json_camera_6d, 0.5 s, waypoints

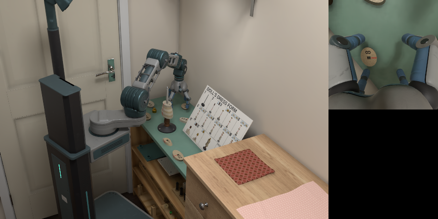R 89 -44 2558, 0 86 50, -75 -34 57, 119, tips 0 -69 157, 70 0 157, 0 69 157, -69 0 157. Base. Camera 1300, 0 -86 -50
{"arm": {"position": [0.089, -0.044, 2.558], "rotation": [-0.660, 0.376, -0.651, -0.751, -0.335, 0.568], "gripper": 0.119, "thumb": [0.000, -0.069, 0.157], "index": [0.070, 0.000, 0.157], "middle": [0.000, 0.069, 0.157], "ring": [-0.069, 0.000, 0.157]}, "base": [0.000, 0.000, 0.000]}

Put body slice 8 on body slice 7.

{"arm": {"position": [0.088, -0.040, 2.581], "rotation": [-0.660, 0.377, -0.650, -0.751, -0.335, 0.569], "gripper": 0.119, "thumb": [0.000, -0.068, 0.157], "index": [0.070, 0.000, 0.157], "middle": [0.000, 0.069, 0.157], "ring": [-0.069, 0.000, 0.157]}, "base": [0.000, 0.000, 0.000]}
